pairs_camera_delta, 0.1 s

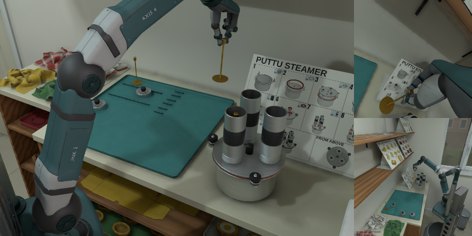R 128 -215 1022, 2 83 56, 79 -35 50, 1, tips 15 35 124, 16 58 126, 6 45 63. Base. Camera 781, -2 -83 -56

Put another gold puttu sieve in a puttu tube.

position x=+33 y=+9 z=-44 rotation rx=+0.1 ry=+4.6 rz=+3.1 grip=-1 thumb thumb_x=+1 thumb_y=+12 thumb_z=-4 index index_x=+2 index_y=-13 index_z=-4 middle middle_x=+0 middle_y=+0 middle_z=+0 | base forward=+0 left=+0 turn_left=+0.0
